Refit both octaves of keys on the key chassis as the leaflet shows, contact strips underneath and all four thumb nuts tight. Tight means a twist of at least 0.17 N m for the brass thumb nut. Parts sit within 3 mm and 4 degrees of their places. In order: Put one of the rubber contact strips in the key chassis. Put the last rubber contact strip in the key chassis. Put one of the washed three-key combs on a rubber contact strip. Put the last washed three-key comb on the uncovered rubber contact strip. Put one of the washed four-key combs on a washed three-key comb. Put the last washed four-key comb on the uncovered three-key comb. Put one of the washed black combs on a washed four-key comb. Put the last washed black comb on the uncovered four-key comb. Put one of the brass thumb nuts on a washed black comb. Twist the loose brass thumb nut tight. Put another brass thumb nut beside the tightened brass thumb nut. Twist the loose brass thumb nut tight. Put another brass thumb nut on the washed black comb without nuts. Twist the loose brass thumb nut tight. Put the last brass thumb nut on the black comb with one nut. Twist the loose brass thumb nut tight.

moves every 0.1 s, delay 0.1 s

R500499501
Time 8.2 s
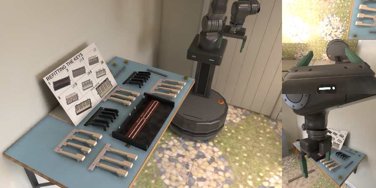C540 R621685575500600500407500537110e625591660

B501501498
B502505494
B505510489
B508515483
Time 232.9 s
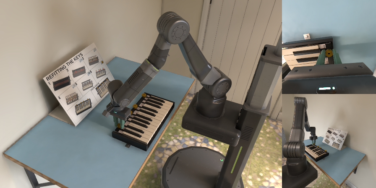C540 R469743477500600500419500558024e527611484

R501500500500555500500
R501500500500555500500
R501500500500554500500
R501500500500543500500
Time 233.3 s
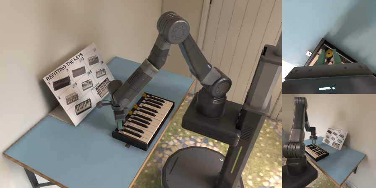C540 R469743477500600500487500599024e527611484

R501500500500530500500
R501500500500520500500
R501500500500515500500
R501500500500511500500
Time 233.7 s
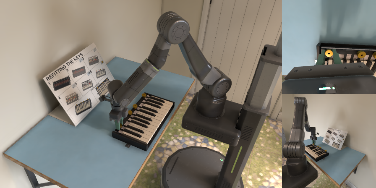C540 R469743477500600500535500594024e527611484

R501500500500507500500
R501500500500504500500
hold
hold
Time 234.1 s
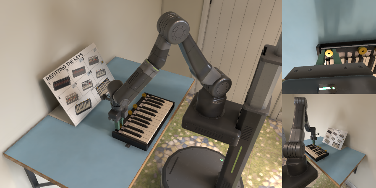C540 R469743477500600500545500589024e527611484

R501500500500515500500
R501500500500528500500
R501500500500528500500
R501499500500521500500
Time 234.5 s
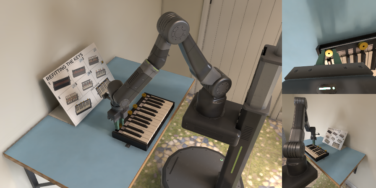C540 R469743477500600500562500578024e526612484

R501499500500513501500
R501499500500508501500
hold
hold
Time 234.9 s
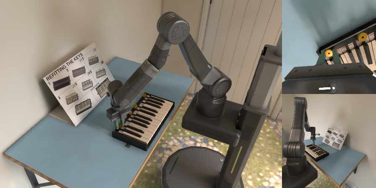C540 R469743477500600500578500563023e527611484

R501499500500506500500
R501499500500511500500
R501499501500512500500
R501499501499510500500
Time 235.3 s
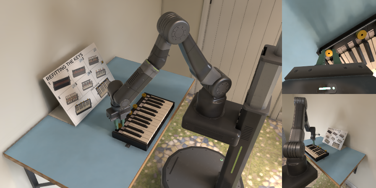C540 R469743477500600500583500556023e527612484

R501499501500507500500
R501499501500505500500
hold
hold
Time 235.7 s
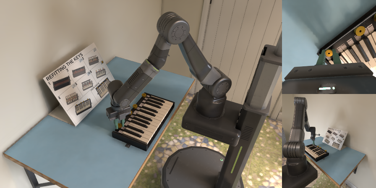C540 R469743477500600500588500548023e527611484

R501499500500502500515
R501499500500502500509
hold
hold
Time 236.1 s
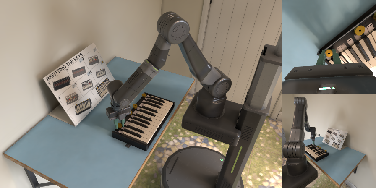C540 R469743477500600500588500547023e527611484

hold
hold
hold
hold
R501493501
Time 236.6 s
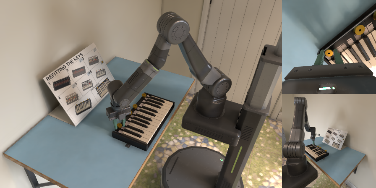C540 R469743477500600500589500546032e527611484

R501484501
R501471501
R501462501
R501458500
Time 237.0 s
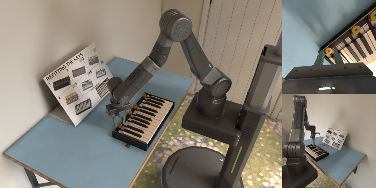C540 R469736477500600500589500546032e530608486

R501460500
R501469500
R501479501
R500489501
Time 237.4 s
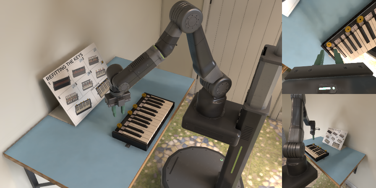C540 R469720477500600500589500546032e539602490

hold
hold
hold
hold
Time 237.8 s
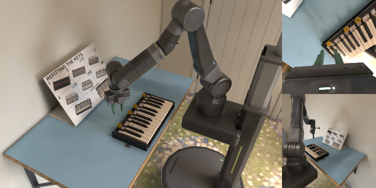C540 R469718477500600500589500546032e540601490

hold
hold
R501499500
hold
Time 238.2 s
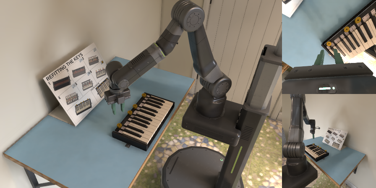C540 R469718477500600500589500546032e540601490

hold
hold
hold
hold
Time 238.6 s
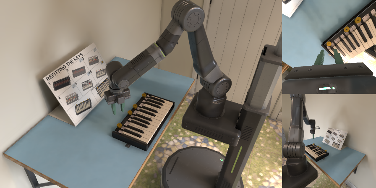C540 R469718477500600500589500546032e540601490

done
